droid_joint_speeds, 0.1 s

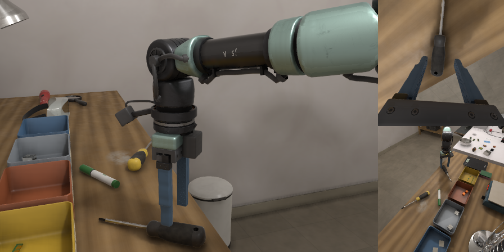R joints -40 84 100 101 97 81 -22, 475 -78 958, 0 0 -100, -64 -77 0, 54. Torso joints 662. Camera 618 420 1262, -30 -90 -30, -95 32 0

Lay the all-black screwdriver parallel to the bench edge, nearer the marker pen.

[-0.01, -0.16, 0.21, -0.09, 0.19, -0.19, 0.04, 0.32, 0.001]
